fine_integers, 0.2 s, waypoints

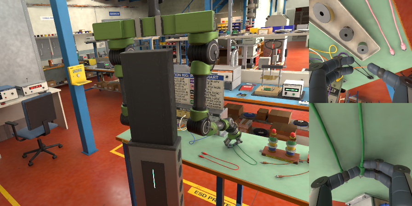R 412 -376 1, 25 11 -96, -41 91 0, 4, tips 0 -9 125, 12 13 129, -12 12 131. L 441 240 111, 25 12 -96, -42 91 0, 27, tips 0 22 129, 12 -21 131, -12 -22 131. Base. Camera -1006 -353 838, 88 33 -33, 32 -94 -9
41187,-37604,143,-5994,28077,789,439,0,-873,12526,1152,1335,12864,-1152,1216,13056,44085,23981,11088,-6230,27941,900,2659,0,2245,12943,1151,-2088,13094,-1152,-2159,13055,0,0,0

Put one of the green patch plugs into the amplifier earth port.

41178,-37702,489,-5995,28059,777,7,0,862,11219,1152,-279,11966,-1152,-607,11841,44092,23966,11089,-6229,27942,908,2683,0,2224,12934,1152,-2129,13106,-1151,-2156,13064,16,-2,0
